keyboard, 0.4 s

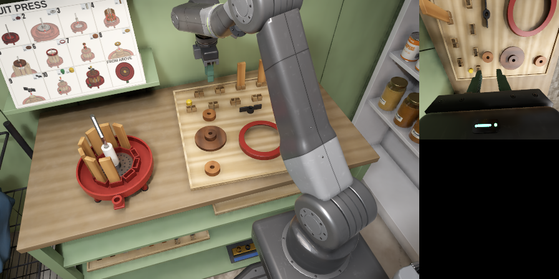R -31 620 838, 0 100 -1, 21 -1 -98, 33. Base. Camera 833, -4 75 66, 100 5 0

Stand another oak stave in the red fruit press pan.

> d64 f14 w89 x3
